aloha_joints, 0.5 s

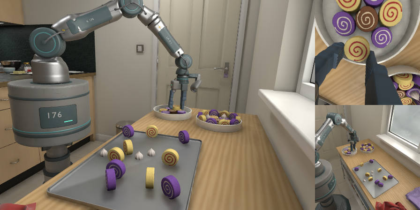R joints -69 57 81 0 42 91, 262 603 66, 0 0 -100, 37 93 0, 50. Torso joints 231. Base. Camera 1081 -136 335, -79 56 -23, 57 82 3
[-1.205, 0.989, 1.415, -0.002, 0.735, 1.590, 0.55, 0.231, 0.000, 0.000, 0.000]

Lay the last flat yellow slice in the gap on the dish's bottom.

[-1.202, 1.049, 1.395, -0.001, 0.695, 1.587, 0.55, 0.231, 0.000, 0.000, 0.000]
